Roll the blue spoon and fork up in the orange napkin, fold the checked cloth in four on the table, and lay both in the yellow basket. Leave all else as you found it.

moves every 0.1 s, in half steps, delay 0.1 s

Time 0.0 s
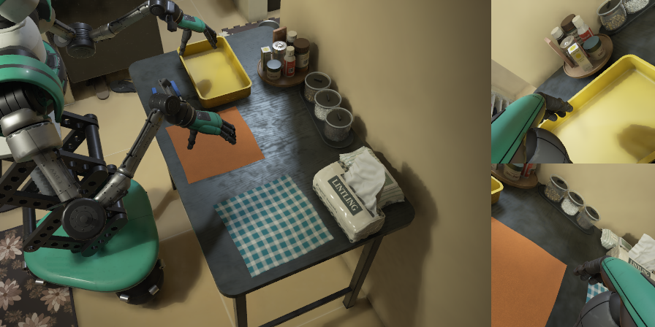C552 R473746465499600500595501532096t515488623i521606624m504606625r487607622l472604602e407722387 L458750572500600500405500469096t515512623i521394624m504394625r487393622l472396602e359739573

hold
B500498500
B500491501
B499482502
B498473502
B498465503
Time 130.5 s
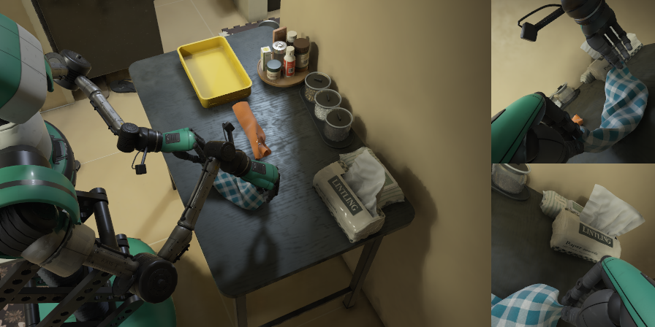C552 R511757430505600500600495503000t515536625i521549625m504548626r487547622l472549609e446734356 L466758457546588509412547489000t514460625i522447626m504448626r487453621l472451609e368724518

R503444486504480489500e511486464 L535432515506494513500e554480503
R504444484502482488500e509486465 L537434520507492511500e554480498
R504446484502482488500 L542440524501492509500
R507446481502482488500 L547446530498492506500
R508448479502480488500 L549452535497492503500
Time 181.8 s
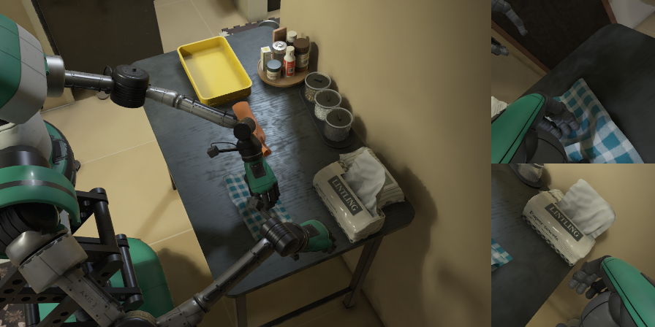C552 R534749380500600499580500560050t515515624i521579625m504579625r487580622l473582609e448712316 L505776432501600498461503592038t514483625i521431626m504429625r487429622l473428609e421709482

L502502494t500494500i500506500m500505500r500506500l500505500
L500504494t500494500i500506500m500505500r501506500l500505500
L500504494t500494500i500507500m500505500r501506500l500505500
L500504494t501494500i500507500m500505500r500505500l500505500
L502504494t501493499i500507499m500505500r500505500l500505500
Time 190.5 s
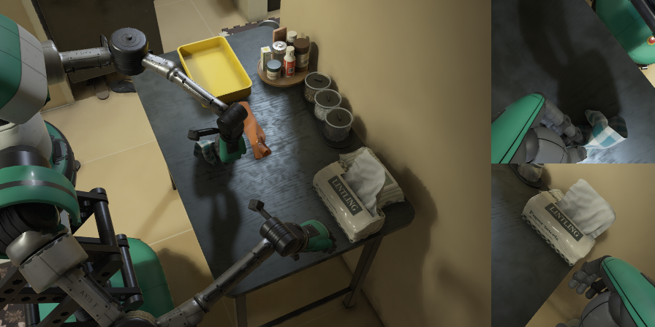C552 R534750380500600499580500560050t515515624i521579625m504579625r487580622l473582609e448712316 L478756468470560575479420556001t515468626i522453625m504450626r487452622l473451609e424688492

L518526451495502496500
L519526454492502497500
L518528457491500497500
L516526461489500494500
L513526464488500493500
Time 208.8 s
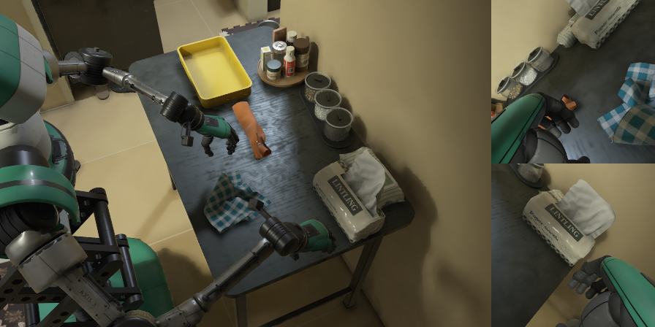C552 R534749380500600499580500560050t515515624i521579625m504579625r487580622l473582609e448712316 L480762464500600500402500480040t515481624i521426626m504426625r487426621l473424610e388718514

L544552471500490500500i500501500
L520548480m500501500
L501542485501498498500
L488530491
L484518492500500500500
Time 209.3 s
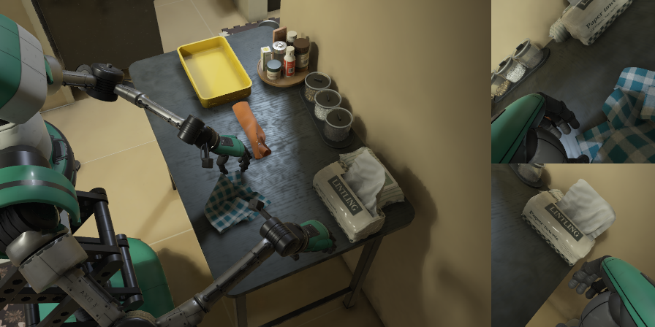C552 R534749380500600499580500560050t515515624i521579625m504579625r487580622l473582609e448712316 L488774458500600500404500473036t515479624i521428626m504427625r487427621l473425610e396724503

L487508495
hold
hold
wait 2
L500506500
L498512499
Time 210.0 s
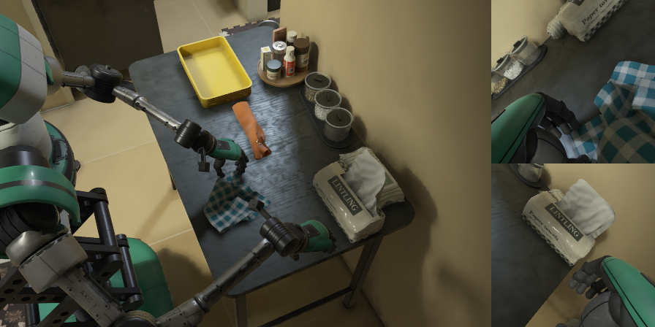C552 R534750380500600499580500560050t515515624i521579625m504579625r487580622l473582609e448712316 L486776457500600500404500474036t515479624i521428626m504427625r487427621l473425610e395725504

L498510499
hold
Lt500501500
hold
Lt500498500i500503500m500503500r500502500l500501500
L496504501t500496500i500506500m500505500r500505500l500503500
L494502500m500505500l500504500
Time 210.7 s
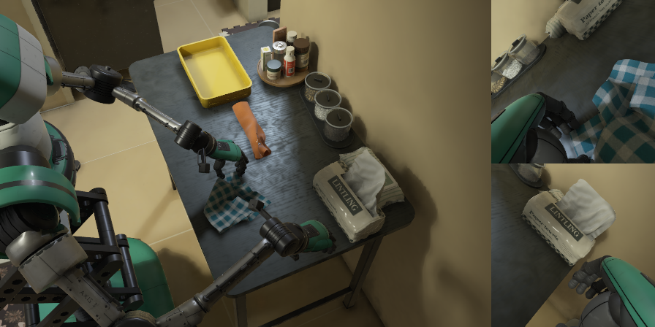C552 R534750380500600499580500560050t515515624i521579625m504579625r487580622l473582609e448712316 L486777457499600500404499474035t515478624i521429626m504428625r487428621l473425610e395726503

L494502500t500496500i500506500m500505500r500505500
L494502500t500497500i500506500m500505500r500504500l500504500
L494502500t500497500i500506500m500505500r500504500l500505500
L492502497t500497500i500506500m500505500r500504500e501496504
L492502497t500497500i500506500m500505500r500504500l500505500
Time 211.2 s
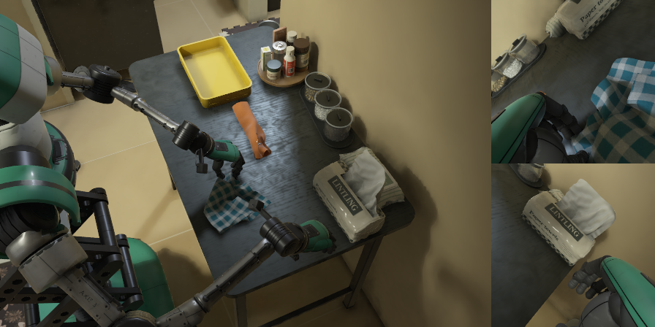C552 R534750380500600499580500560050t515515624i521579625m504579625r487580622l473582609e448712316 L484777456500600500404500474021t515473624i521438626m504436625r487435621l473432610e394726504

L492502499t500497501i500506500m500505500r500504500l500506500
Lt500497501i500507500m500505500r500505500l500506500
L492502497t500497501i500507500m500505500r500505500l500506500
L492504497t500495500i500507499m500505500r500505500l500506500
L492504497t500494500i500508498m500506500r500505500l500506500
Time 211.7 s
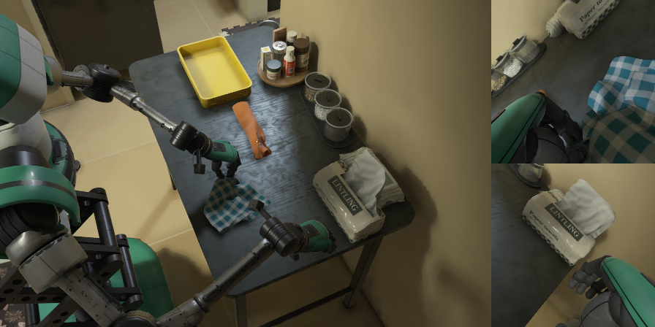C552 R534749380500600499580500560050t515515624i521579625m504579625r487580622l473582609e448712316 L482777456500600500404500474007t515467625i521446626m504444626r487442621l472440610e393725505

L494504500t500494500m500506500r500505500l500506500
L494504500t500494500m500506500r500505500l500506499
Lt500492499i499503499m500506499r500505500l500506499
L496502501t501493498i499505498m500503499r500506500
L495492509t501487496i499508497m501504498
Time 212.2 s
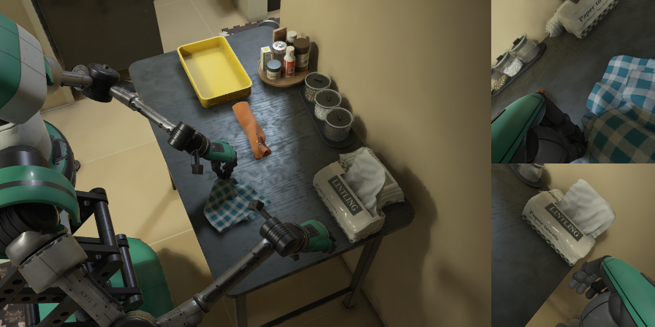C552 R534749380500600499580500560050t515515624i521579625m504579625r487580622l473582609e448712316 L481777456500600500404500474000t514463626i521449626m504451626r487449622l472449609e393726505

L496480518t502482494i499511496m501505497
L496470522t502481493i499509496
L495470526501500498500t503484494
L490476539
L486484550t503486495
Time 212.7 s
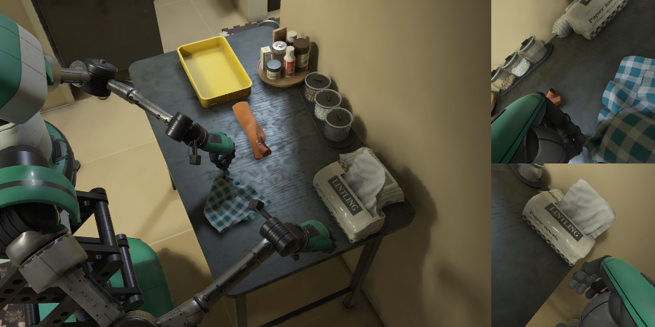C552 R534750380500600499580500560050t515515624i521579625m504579625r487580622l473582609e448712316 L480771461500600500404500474000t513458624i522453625m504452625r487453622l472451609e391724508

L483492558500498500500
L483496560t503489496i498503498m500501498r500496500l500498501e466478535
L484496562t503490497m500501499l500496500
L482496562t503488496i499504498
L482496562t503490496l500498500
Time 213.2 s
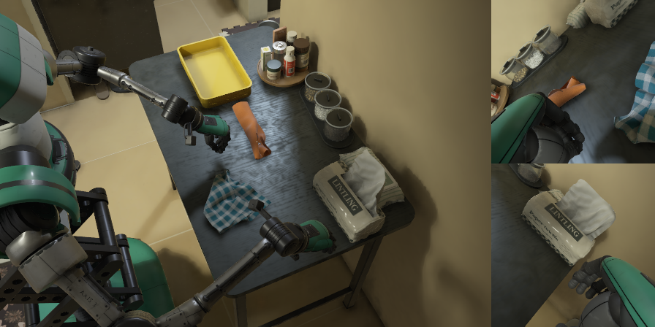C552 R534749380500600499580500560050t515515624i521579625m504579625r487580622l473582609e448711316 L476769476500600500404501473000t514458624i521450625m504451625r487450621l472448609e383719517

L482496562t502498499i500502500m500500499
L482496562500498500500
L483498558t501498499i499502499
L491498537i500502499
hold
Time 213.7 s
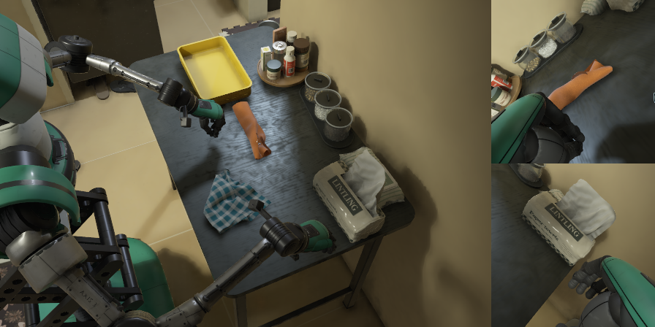C552 R534750380500600499580500560050t515515624i521579625m504579625r487580622l473582609e448712316 L472769491500600500404501472000t513459624i521451625m504450625r487449622l472447609e373714523

hold
Li500499500
L499498497t502497499i500497501
L504498484t501503500i501492502m500495501r500494501l499495501
L509496469t501514500i501481502m500488501r500489500l499488501
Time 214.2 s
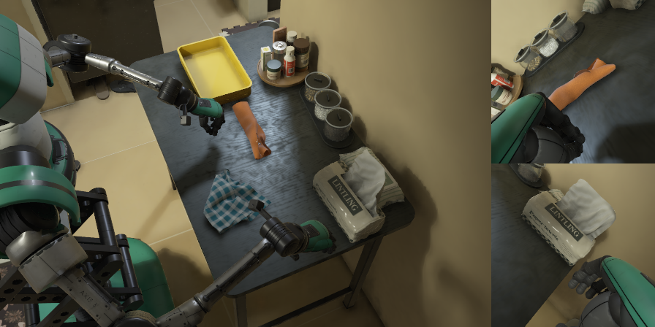C552 R534750380500600499580500560050t515515624i521579625m504579625r487580622l473582609e448712316 L472768492500600500404500472000t513460624i521451625m504450624r487449622l472447609e372713524

L513496458t501521500i502475501m500478501r500478500l500480500
L513494458t501519500i500480500
L511496457i499488498m500487500e528508487
L511496459t500504500r500495500l501494499
L511494459
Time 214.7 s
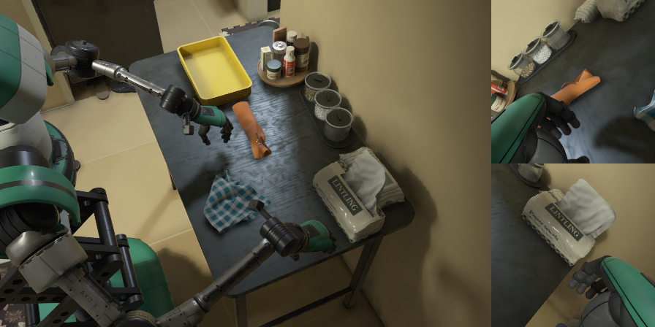C552 R534750380500600499580500560050t515515624i521579625m504579625r487580622l473582609e448712316 L475768482500600500404500472038t515480624i522427626m504428626r487427622l472427610e378716520

L512494460
L512496460t500499500l500499500
L512496460
L511496459
L511494457
